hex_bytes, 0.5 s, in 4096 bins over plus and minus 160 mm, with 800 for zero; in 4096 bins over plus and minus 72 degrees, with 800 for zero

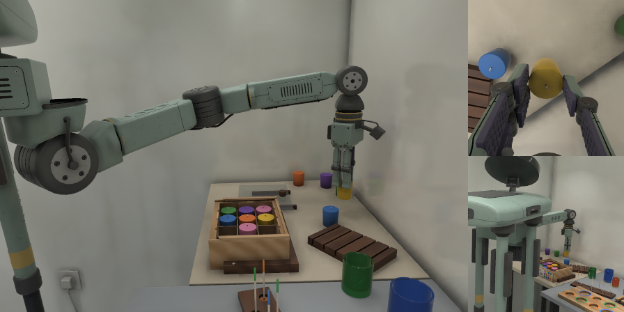R 277 284 791, 1 100 0, 65 0 76, 37. Base. Camera 386, -1 26 97, 100 4 0

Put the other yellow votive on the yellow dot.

8C24636B67FC804998BD2800800800
